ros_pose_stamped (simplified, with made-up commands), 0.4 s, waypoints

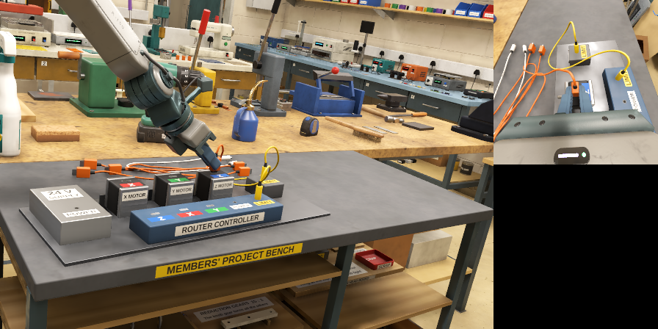R 675 17 88, 72 6 -69, 8 -100 1, 12. Base. Camera 110 -858 398, 58 77 -28, 82 -56 15
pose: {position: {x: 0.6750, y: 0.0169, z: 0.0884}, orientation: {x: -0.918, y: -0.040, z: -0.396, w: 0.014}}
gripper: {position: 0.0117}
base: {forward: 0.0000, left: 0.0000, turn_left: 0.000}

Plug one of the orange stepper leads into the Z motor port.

pose: {position: {x: 0.6756, y: 0.0178, z: 0.0717}, orientation: {x: -0.920, y: -0.042, z: -0.390, w: 0.007}}
gripper: {position: 0.0000}
base: {forward: -0.0001, left: 0.0000, turn_left: 0.001}
